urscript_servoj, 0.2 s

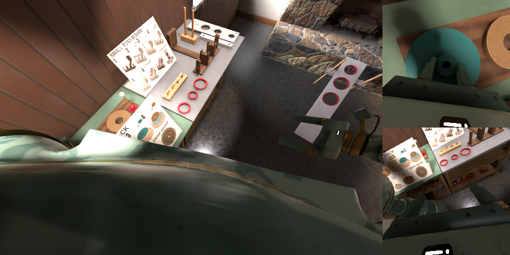R joints -29 52 21 126 118 -71 150, 318 -279 334, 36 73 -58, 87 -49 -7, 110. L joints -10 77 -70 90 -17 -42 -15, 135 580 42, 37 36 -86, 70 -72 0, 47. Torso joints 523. Base. Camera 78 14 737, 39 9 -92, 22 -97 0
servoj([-0.5032, 0.9156, 0.3590, 2.2074, 2.0528, -1.2470, 2.6171]) # right
rq_move(0) # right
servoj([-0.1787, 1.3384, -1.2304, 1.5700, -0.2992, -0.7395, -0.2544]) # left
rq_move(147) # left
set_torso([0.523])
set_base([0.000, 0.000, 0.0000])

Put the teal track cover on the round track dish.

servoj([-0.5044, 0.9152, 0.3601, 2.2077, 2.0531, -1.2473, 2.6165]) # right
servoj([-0.2687, 1.4032, -1.2359, 1.6613, -0.3344, -0.8270, -0.1097]) # left
rq_move(170) # left
set_base([0.000, 0.000, -0.0004])
